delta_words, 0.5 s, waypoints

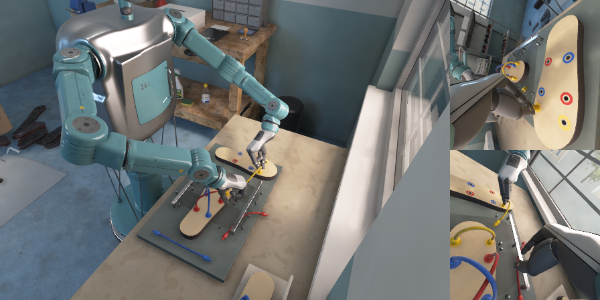R 46 719 588, 0 100 0, 95 0 30, 9, tips 15 30 125, 15 64 125, 7 43 74. L 156 747 773, 24 91 -33, 85 -3 53, 0, tips 16 -37 126, 17 -53 126, 7 -45 63. Base. Camera 817, 2 65 76, 100 -3 0

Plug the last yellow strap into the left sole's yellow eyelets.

R right 1 near 1 tipaway 0 close 1t500500500i500500500m500500499 L down 5 away 1 tipaway 1 open 1t501477491i503521491m500500500 B500500500
